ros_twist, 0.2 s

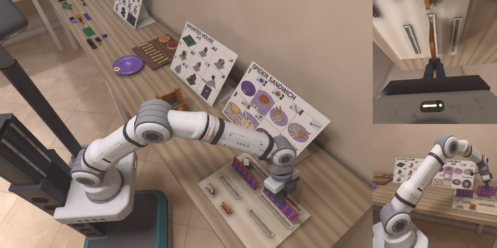R 739 -154 115, 19 -32 -93, 86 51 0, 6. Base. Camera 433 -427 912, -1 62 -78, 100 -5 -5

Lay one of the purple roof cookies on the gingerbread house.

twist: {linear: {x: -0.056, y: 0.083, z: 0.141}, angular: {x: 0.18, y: 0.00, z: -0.16}}
gripper: {position: 0.000}
cmd_vel: {linear: {x: 0.000, y: 0.000}, angular: {z: 0.00}}
